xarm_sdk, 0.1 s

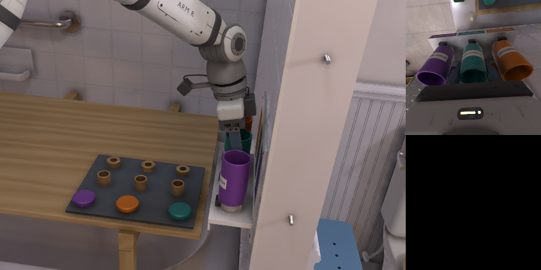R 577 -367 267, 4 -24 -97, 98 21 -1, 53. Base. Camera -177 -507 735, 83 24 -50, 32 -95 7
arm.set_servo_cartesian([577.4, -366.7, 266.8, -179.6, 14.0, 102.1])
arm.set_gripper_position(410)
base.move(0.0, 0.0, 0.0)

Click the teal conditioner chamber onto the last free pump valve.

arm.set_servo_cartesian([577.4, -366.7, 252.7, -179.7, 14.0, 102.1])
arm.set_gripper_position(333)
base.move(0.2, 0.0, 0.0)
